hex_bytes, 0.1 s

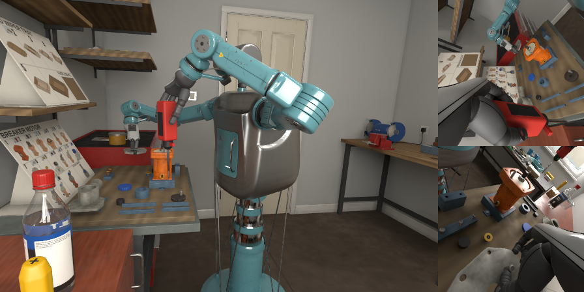R -387 279 1198, -6 99 14, 32 15 -94, 21, tips 17 21 106, 17 71 108, 6 44 65. L -140 67 718, -29 93 -23, 62 0 -78, 36, tips 16 -21 124, 21 -72 126, 5 -72 126. Base. Camera 392, 1 19 98, 100 -3 0

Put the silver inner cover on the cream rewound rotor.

82D8446DF7F78298F9EE8800800800800800800800800800800800800800800800C73800800800800800800800800800800800800
